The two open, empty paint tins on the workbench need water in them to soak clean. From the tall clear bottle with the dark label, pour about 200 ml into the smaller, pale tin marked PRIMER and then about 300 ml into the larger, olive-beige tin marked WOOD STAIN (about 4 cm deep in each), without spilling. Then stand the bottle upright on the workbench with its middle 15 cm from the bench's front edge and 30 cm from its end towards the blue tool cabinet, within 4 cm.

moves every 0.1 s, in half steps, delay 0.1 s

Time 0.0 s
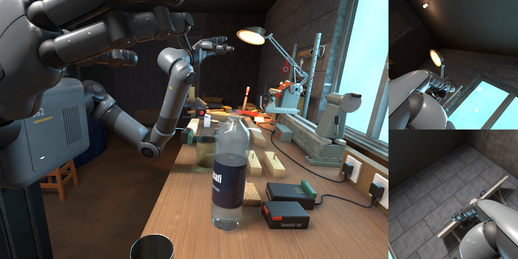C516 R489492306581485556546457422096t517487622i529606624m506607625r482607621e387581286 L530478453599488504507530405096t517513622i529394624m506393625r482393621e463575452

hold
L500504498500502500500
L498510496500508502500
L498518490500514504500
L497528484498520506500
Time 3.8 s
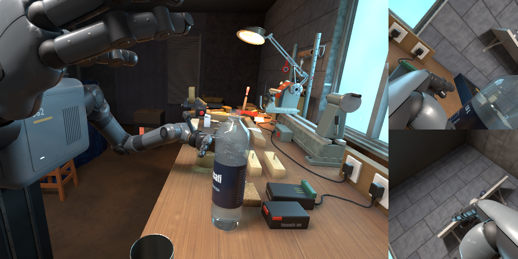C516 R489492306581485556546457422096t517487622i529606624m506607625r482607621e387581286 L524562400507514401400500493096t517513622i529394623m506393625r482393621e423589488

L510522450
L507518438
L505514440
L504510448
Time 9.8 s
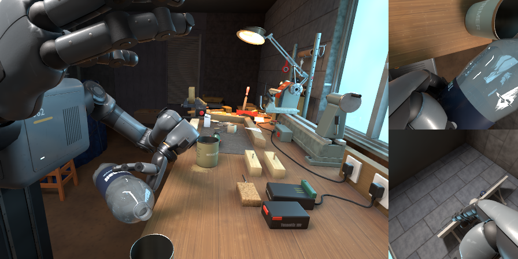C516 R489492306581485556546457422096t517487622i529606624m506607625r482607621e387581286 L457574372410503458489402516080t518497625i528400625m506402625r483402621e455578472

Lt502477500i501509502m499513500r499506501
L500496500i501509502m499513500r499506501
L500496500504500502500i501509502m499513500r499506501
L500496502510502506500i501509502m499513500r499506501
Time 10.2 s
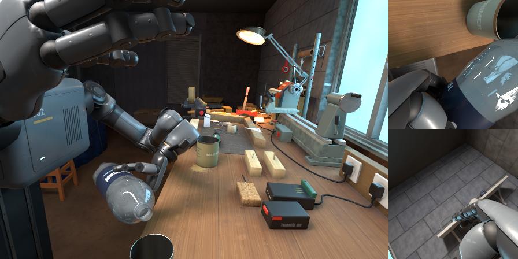C516 R489492306581485556546457422096t517487622i529606624m506607625r482607621e387581286 L458574372409503458490402515080t518497625i528400625m506402625r483402621e456578472

L502494502514502509500t503478500i501509502m499513500r499506501e518482497
L504490502516502511500i501509502m499513500r499506501e526468503
L504488502518502511500i501509502m499513500r499506501e532460505
L504484502518500511500t500474499i499514503m500512500r500503500e532458503
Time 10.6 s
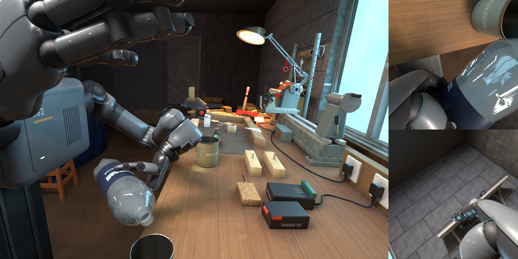C516 R489492306581485556546457422096t517487622i529606624m506607625r482607621e387581286 L458573373409501459496400507080t518497625i528400625m506402625r483402621e459574472

L504480500516500511500e528462499
L502478500514502509500e522472497
L500482500510502504500e514484495
Le506492496
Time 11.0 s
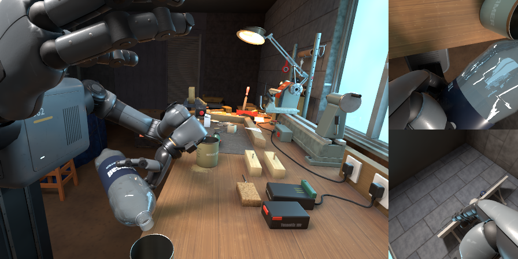C516 R489492306581485556546457422096t517487622i529606624m506607625r482607621e387581286 L459569373409499459503400495080t516497625i529399625m506401625r483401621e465566471

L500494498
hold
hold
hold
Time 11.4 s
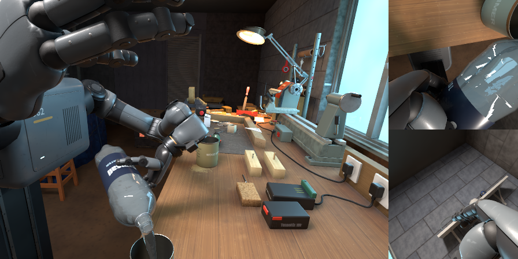C516 R489492306581485556546457422096t517487622i529606624m506607625r482607621e387581286 L459568373408500460504400493080t517497625i529399625m506402625r483402621e466565471

hold
hold
hold
hold
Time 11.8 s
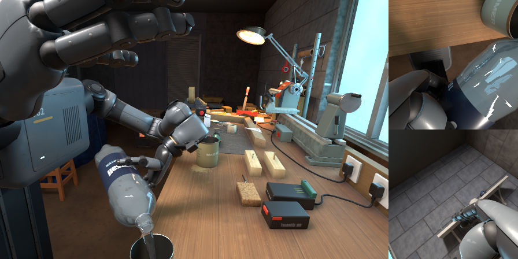C516 R489492306581485556546457422096t517487622i529606624m506607625r482607621e387581286 L459568373408500460504400493080t517497625i529399625m506402625r483402621e466565471

hold
hold
L498498502498500500500
hold
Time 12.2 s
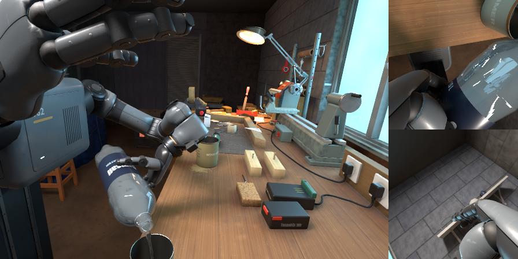C516 R489492306581485556546457422096t517487622i529606624m506607625r482607621e387581286 L459568373408500460503400493080t517497625i529399625m506402625r483402621e466565471

hold
hold
hold
hold
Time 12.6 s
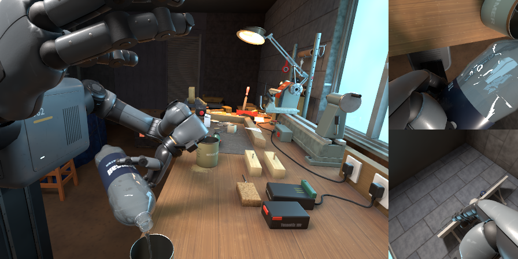C516 R489492306581485556546457422096t517487622i529606624m506607625r482607621e387581286 L459568373409499460504400494080t517497625i529399625m506402625r483402621e466565471

hold
hold
hold
hold
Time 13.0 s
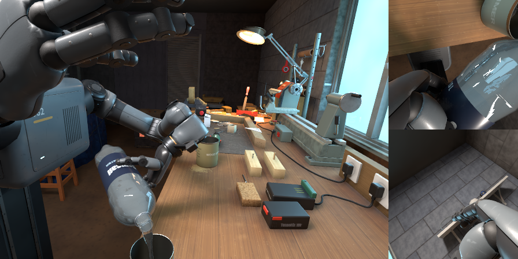C516 R489492306581485556546457422096t517487622i529606624m506607625r482607621e387581286 L459568373408499460504400494080t517497625i529399625m506402625r483402621e466565471

hold
hold
hold
L500496500
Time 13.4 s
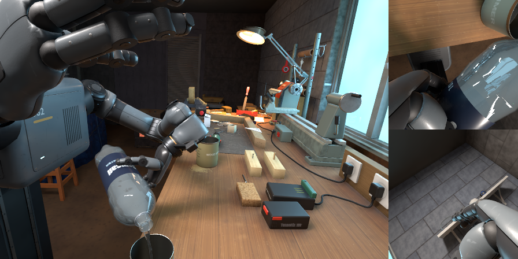C516 R489492306581485556546457422096t517487622i529606624m506607625r482607621e387581286 L459568373408499460504400494080t517497625i529399625m506402625r483402621e466565471

hold
hold
L498496500502498500500
hold
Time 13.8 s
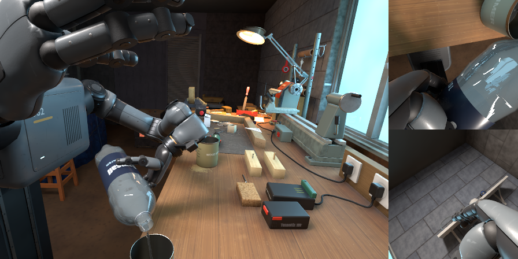C516 R489492306581485556546457422096t517487622i529606624m506607625r482607621e387581286 L459568373408499460504400494080t517497625i529399625m506402625r483402621e466565471

L500498500500500500500
L500498500
hold
hold
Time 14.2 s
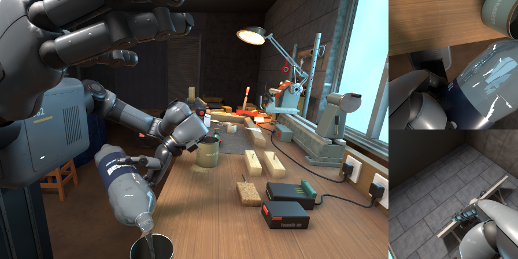C516 R489492306581485556546457422096t517487622i529606624m506607625r482607621e387581286 L459568373409499459504400493080t517497625i529399625m506402625r483402621e466565471

hold
hold
hold
hold
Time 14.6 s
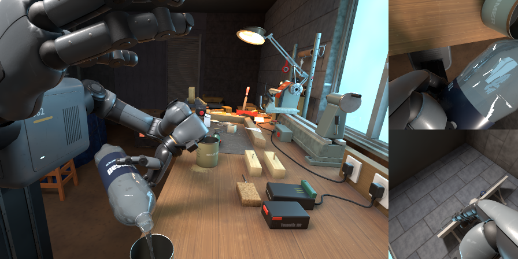C516 R489492306581485556546457422096t517487622i529606624m506607625r482607621e387581286 L459568373409499459504400493080t517497625i529399625m506402625r483402621e466565471

hold
hold
hold
hold
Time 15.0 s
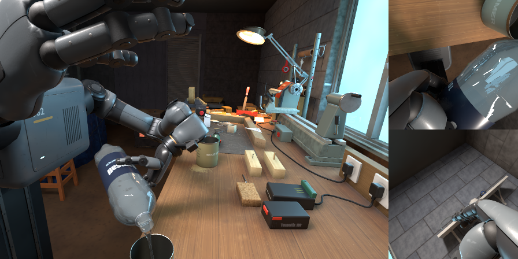C516 R489492306581485556546457422096t517487622i529606624m506607625r482607621e387581286 L459568373409499459504400493080t517497625i529399625m506402625r483402621e466565471

hold
hold
hold
hold
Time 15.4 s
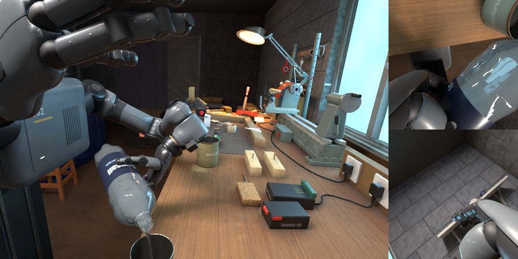C516 R489492306581485556546457422096t517487622i529606624m506607625r482607621e387581286 L459568373409499459504400493080t517497625i529399625m506402625r483402621e466565471

hold
hold
hold
hold
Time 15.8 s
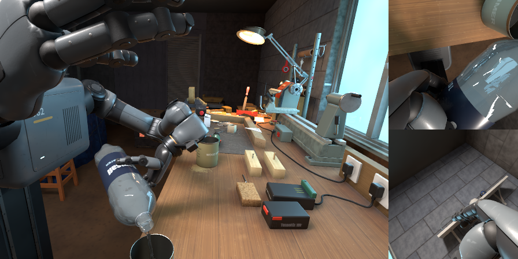C516 R489492306581485556546457422096t517487622i529606624m506607625r482607621e387581286 L459568373409499459504400493080t517497625i529399625m506402625r483402621e466565471

hold
hold
hold
hold
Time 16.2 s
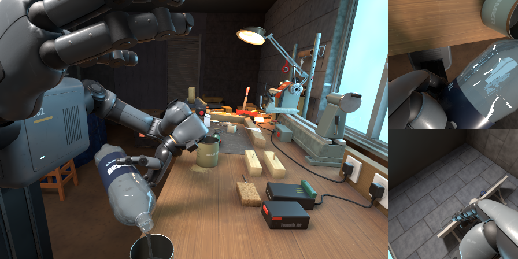C516 R489492306581485556546457422096t517487622i529606624m506607625r482607621e387581286 L459568373409499459504400493080t517497625i529399625m506402625r483402621e466565471

hold
hold
hold
hold
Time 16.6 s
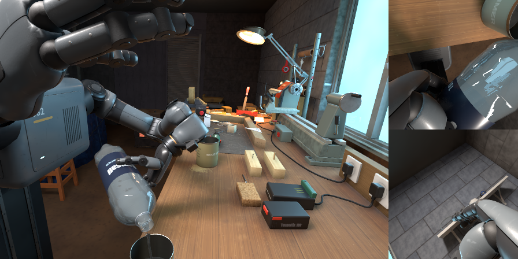C516 R489492306581485556546457422096t517487622i529606624m506607625r482607621e387581286 L459568373409499459504400493080t517497625i529399625m506402625r483402621e466565471

hold
hold
hold
L500500500498500498500
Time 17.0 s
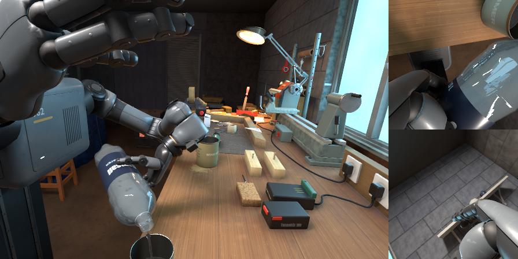C516 R489492306581485556546457422096t517487622i529606624m506607625r482607621e387581286 L459568373409499459504400493080t517497625i529399625m506402625r483402621e466565471

L498508502494500496500
L498516502488500493500
L498520502488500491500
L498518502490500492500
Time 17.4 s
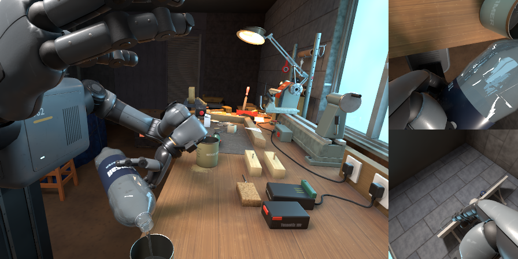C516 R489492306581485556546457422096t517487622i529606624m506607625r482607621e387581286 L459569373409500459502400496080t517497625i529399625m506402625r483402621e465566472

L500514502492500494500
L500508502494500496500
L500504500
hold
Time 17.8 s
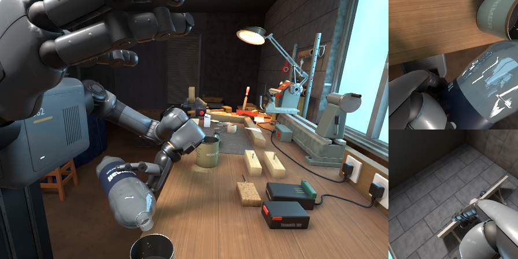C516 R489492306581485556546457422096t517487622i529606624m506607625r482607621e387581286 L459573373409502459497400503080t516497625i529399625m506402625r483402621e462568474

L498498500
hold
hold
hold
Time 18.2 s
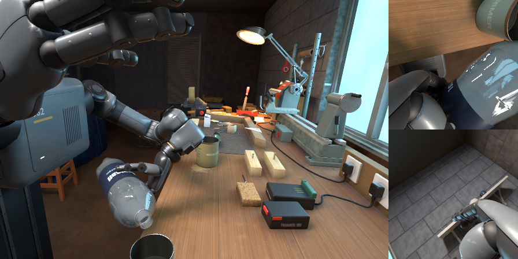C516 R489492306581485556546457422096t517487622i529606624m506607625r482607621e387581286 L459574373409502459496400504080t514497624i528400625m506402625r483401621e462569474

L500498500502500502500
hold
hold
hold
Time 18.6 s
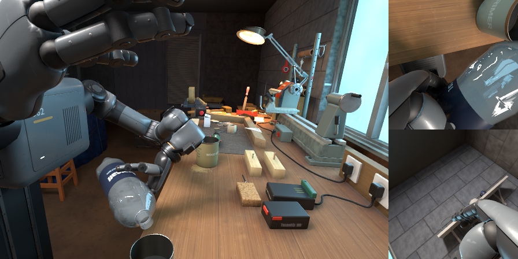C516 R489492306581485556546457422096t517487622i529606624m506607625r482607621e387581286 L459574373409501459497400504080t514497624i528400625m506402625r483401621e462569474

hold
hold
hold
hold
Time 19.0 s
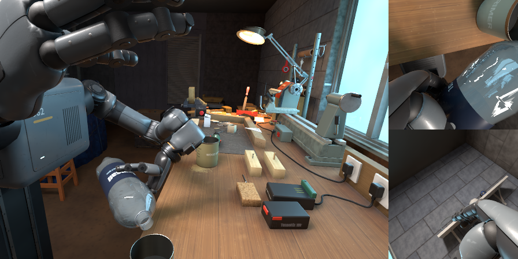C516 R489492306581485556546457422096t517487622i529606624m506607625r482607621e387581286 L459574373409501459497400504080t515497624i528400625m506402625r483401621e462569474

hold
hold
hold
hold
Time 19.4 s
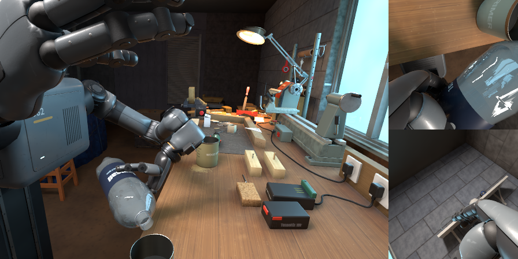C516 R489492306581485556546457422096t517487622i529606624m506607625r482607621e387581286 L459574373409501459497400503080t515497624i528400625m506402625r483401621e462569474

hold
hold
hold
hold
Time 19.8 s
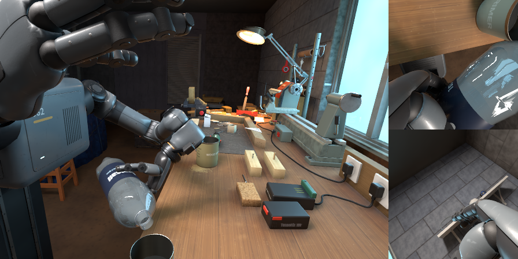C516 R489492306581485556546457422096t517487622i529606624m506607625r482607621e387581286 L459574373409501459497400504080t515497624i528400625m506402625r483401621e462569474

hold
hold
hold
hold
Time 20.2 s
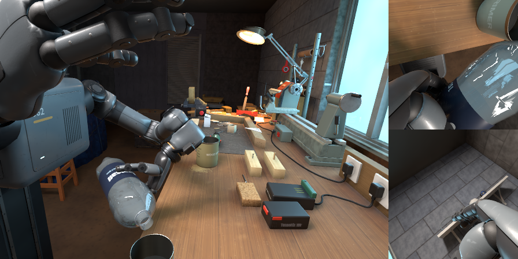C516 R489492306581485556546457422096t517487622i529606624m506607625r482607621e387581286 L459574373409501459497400504080t515497624i528400625m506402625r483401621e462569474

hold
hold
hold
hold
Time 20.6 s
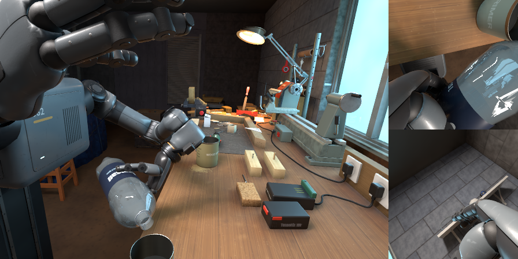C516 R489492306581485556546457422096t517487622i529606624m506607625r482607621e387581286 L459574373409501459497400504080t515497624i528400625m506402625r483401621e462569474

hold
hold
hold
hold
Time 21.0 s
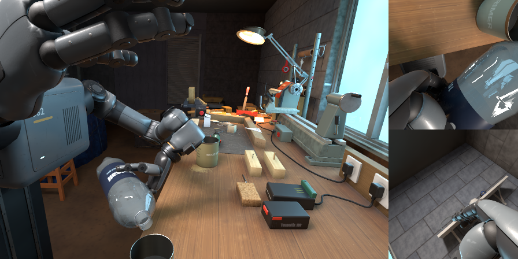C516 R489492306581485556546457422096t517487622i529606624m506607625r482607621e387581286 L459574373409501459497400504080t515497624i528400625m506402625r483401621e462569474

hold
hold
hold
hold
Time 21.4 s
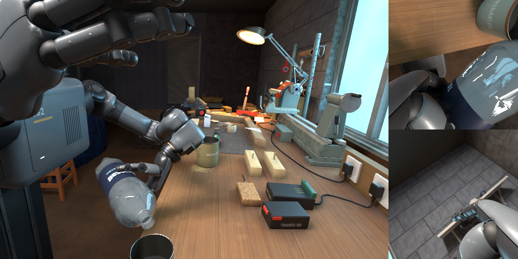C516 R489492306581485556546457422096t517487622i529606624m506607625r482607621e387581286 L459574373409501459497400504080t515497624i528400625m506402625r483401621e462569474

hold
hold
hold
hold
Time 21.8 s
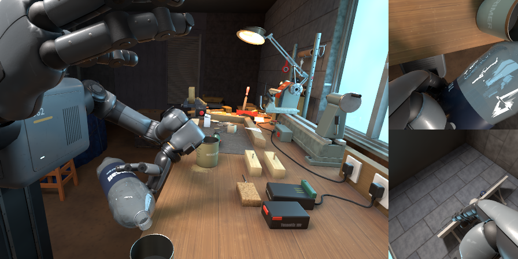C516 R489492306581485556546457422096t517487622i529606624m506607625r482607621e387581286 L459574373409501459497400504080t515497624i528400625m506402625r483401621e462569474

hold
hold
hold
hold
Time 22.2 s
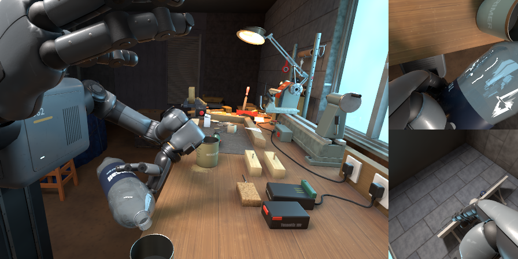C516 R489492306581485556546457422096t517487622i529606624m506607625r482607621e387581286 L459574373409501459497400504080t515497624i528400625m506402625r483401621e462569474

hold
hold
hold
hold
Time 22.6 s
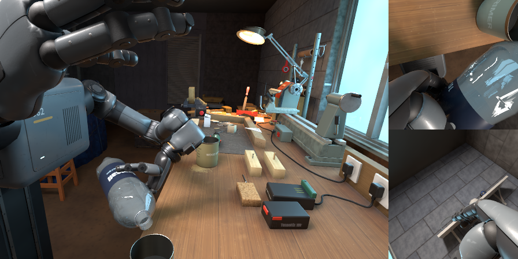C516 R489492306581485556546457422096t517487622i529606624m506607625r482607621e387581286 L459574373409501459497400504080t515497624i528400625m506402625r483401621e462569474

hold
hold
L504494506498498500500
L509488512496496498500
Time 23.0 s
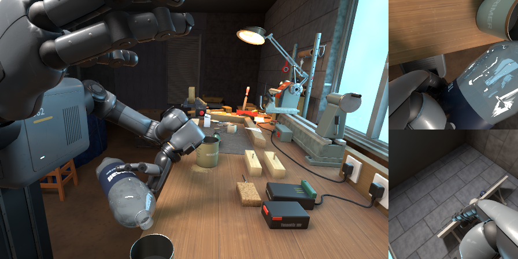C516 R489492306581485556546457422096t517487622i529606624m506607625r482607621e387581286 L459574373409501459497400504080t515497624i528400625m506402625r483401621e462569474

L519484525494492496500
L528482537494488496500
L540482552494484498500
L547482564496480498500
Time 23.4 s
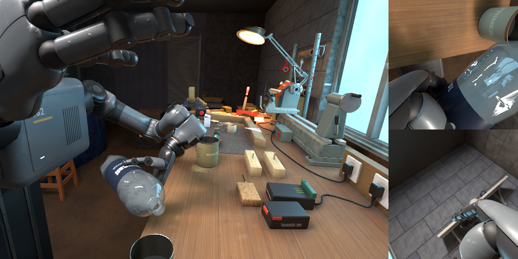C516 R489492306581485556546457422096t517487622i529606624m506607625r482607621e387581286 L463571378411502454494400508080t515497624i528400625m506402625r483401621e460568479

L549482574496476498500
L546482580496474498500
L542484586496474498500
L538486588496474498500
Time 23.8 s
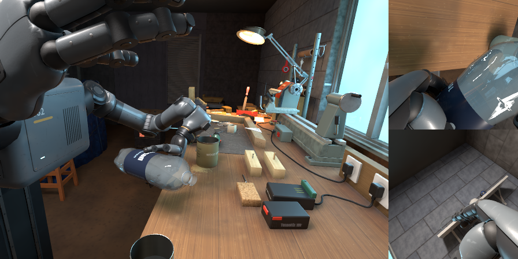C516 R489492306581485556546457422096t517487622i529606624m506607625r482607621e387581286 L474567392421502439490401510080t514497624i528400625m506402625r483401621e452565492

L532488592498472500500e439486555
L528488593498470500500
L520490595498472500500
L512490597500472502500
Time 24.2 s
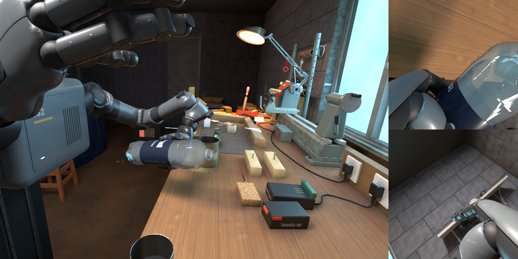C516 R489492306581485556546457422096t517487622i529606624m506607625r482607621e387581286 L483565412437501423486402510080t514497624i528400625m506402625r483401621e438561505

L504492596500470502500
L496494596498470502500
L488496596498472502500e409492522
L481496597500472504500e409502512
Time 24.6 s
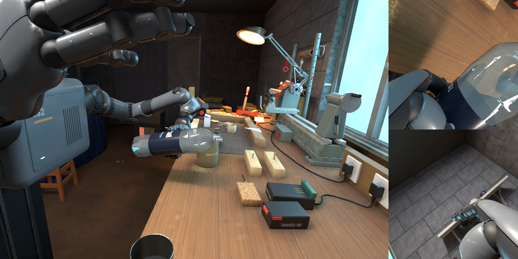C516 R489492306581485556546457422096t517487622i529606624m506607625r482607621e387581286 L485563432456500410483402508080t513497624i528400625m506402625r483401621e420556515

L476498595500472504500
L470500591500472504500
L464502586498474506500
L460506582498476506500
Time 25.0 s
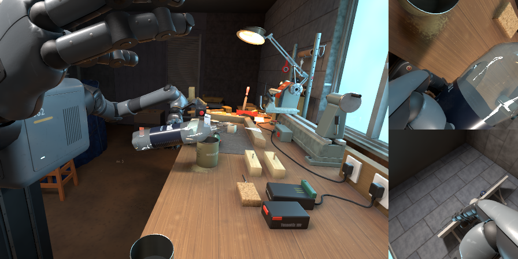C516 R489492306581485556546457422096t517487622i529606624m506607625r482607621e387581286 L481563453477500403483402504080t513497624i528400625m506402625r483401621e399557516

L463506570498480506500
L465508558500484508500
L472508547498486508500
L476510537498490508500
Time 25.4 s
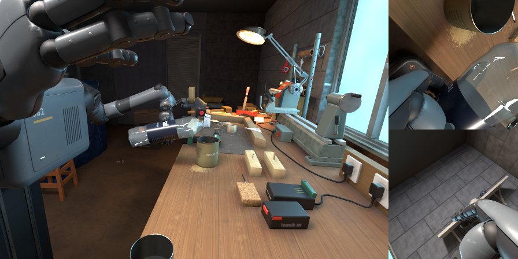C516 R489492306581485556546457422096t517487622i529606624m506607625r482607621e387581286 L474564469493499400485401502080t513497624i528400625m506402625r483401621e384559513

L483510523498494508500
L489508512500496508500
L496504504
hold
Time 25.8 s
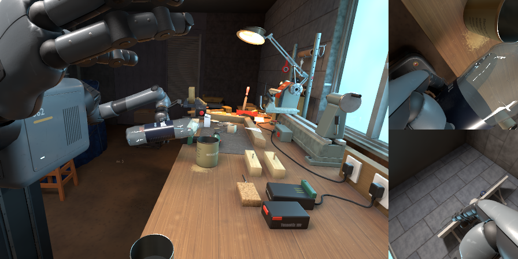C516 R489492306581485556546457422096t517487622i529606624m506607625r482607621e387581286 L471567475500497400490401503080t514497624i528400625m506402625r483401621e379560511

L500498498498500502500
hold
hold
L500500498500500506500
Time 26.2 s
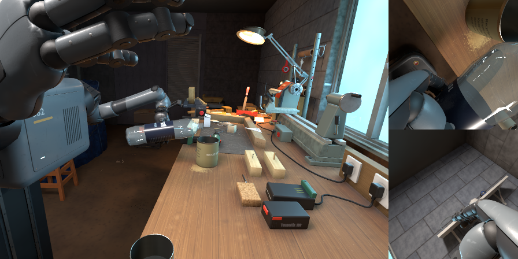C516 R489492306581485556546457422096t517487622i529606624m506607625r482607621e387581286 L471567475500497400490401503080t514497624i528400625m506402625r483401621e379560511

L502500496500500510500
L504496494497500514500
L504490492497498520500
L504484494497498522500
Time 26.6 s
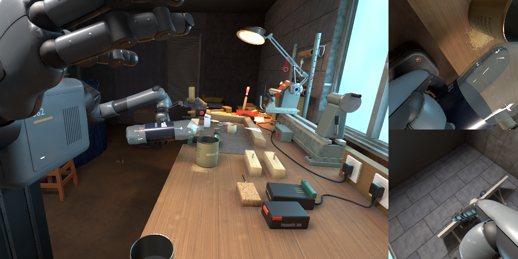C516 R489492306581485556546457422096t517487622i529606624m506607625r482607621e387581286 L471567474500496400497400504080t514497624i528400625m506402625r483401621e380558512

L504478496497500520500
L504480498497500514500
L502484498498500510500
L500490498
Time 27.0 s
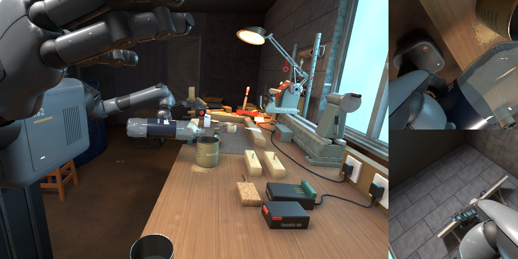C516 R489492306581485556546457422096t517487622i529606624m506607625r482607621e387581286 L472563474502494400511401506080t515497624i528400625m506402625r483401621e384554515

L500494500
hold
hold
hold
